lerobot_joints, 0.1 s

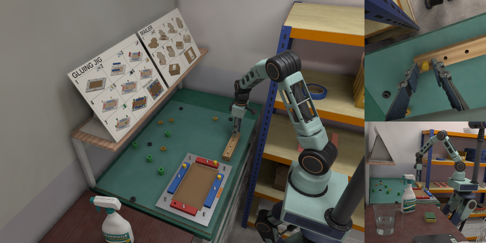R joints 19 31 -25 109 19 44 -51, 393 -289 76, 1 0 -100, 6 100 0, 34. Torso joints 367. Base. Camera 186 829 1010, 34 -71 -62, -91 -41 -3
{"j1.pos": 18.7, "j2.pos": 30.8, "j3.pos": -24.9, "j4.pos": 109.1, "j5.pos": 18.6, "j6.pos": 43.9, "j7.pos": -50.7, "grip.pos": 24, "t1.pos": 367.0, "forward.pos": 0.0, "left.pos": 0.0, "turn_left.pos": 0.0}

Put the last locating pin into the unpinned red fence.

{"j1.pos": 18.6, "j2.pos": 31.2, "j3.pos": -24.8, "j4.pos": 109.4, "j5.pos": 18.7, "j6.pos": 42.8, "j7.pos": -50.7, "grip.pos": 24, "t1.pos": 367.0, "forward.pos": -0.1, "left.pos": 0.2, "turn_left.pos": 0.0}
